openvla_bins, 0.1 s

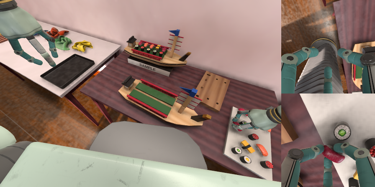R 521 164 550, -16 46 87, 4 89 -46, 23, tips 0 -18 147, 19 11 146, -17 9 147. L -340 -126 374, 0 59 81, 20 -79 58, 46, tips 0 31 146, 27 -16 147, -26 -16 147. Base. Camera 587, 0 -59 -81

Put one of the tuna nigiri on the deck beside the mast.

117 114 124 128 114 108 15 128 128 128 128 128 128 128 128 128 128 128 128 128 128 128 83 128 128 128 128 128 128 128 128 128 128 128 128
